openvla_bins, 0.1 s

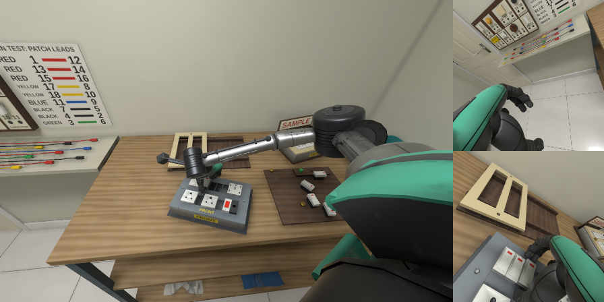R -75 113 634, -4 77 64, 23 -61 75, 56, tips 15 12 124, 24 84 125, 6 82 125, -10 40 62, -21 40 55. L -656 224 91, -3 77 64, 58 53 -62, 55, tips 15 -12 124, 24 -81 126, 6 -82 125, -10 -40 66, -21 -39 60. Base. Head -35 37. Camera 551, 3 -77 -63

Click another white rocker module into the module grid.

128 119 120 124 127 129 163 128 128 128 128 128 128 128 128 128 128 128 129 128 128 129 128 128 128 128 128 128 146 128 128 128 128 128 128 128 128 128 128 128 128 128 128 128 128 128 128 128 128
